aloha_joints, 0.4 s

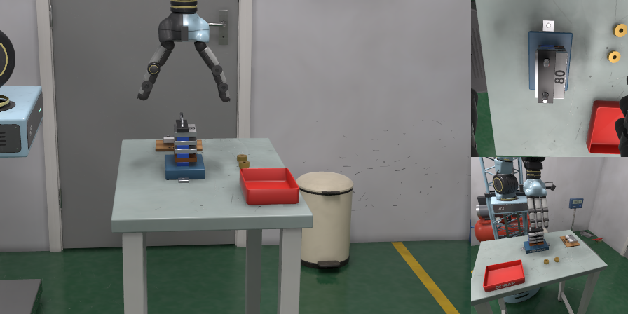R joints -35 8 -24 130 5 43 10, 502 98 193, 0 0 -100, 100 -5 0, 152, tips 0 -92 177, 30 91 178, 0 90 178, -30 91 178. Torso joints 500. Camera 361 -1657 533, 14 95 -27, 99 -14 1
[-0.610, 0.143, -0.422, 2.265, 0.090, 0.748, 0.177, 1.00, 0.000, -0.092, 0.177, 0.030, 0.091, 0.178, 0.000, 0.090, 0.178, -0.030, 0.091, 0.178, 0.500]

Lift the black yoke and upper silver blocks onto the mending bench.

[-0.595, 0.187, -0.411, 2.288, 0.122, 0.686, 0.147, 0.91, 0.000, -0.081, 0.175, 0.030, 0.078, 0.178, 0.000, 0.077, 0.178, -0.030, 0.079, 0.178, 0.500]
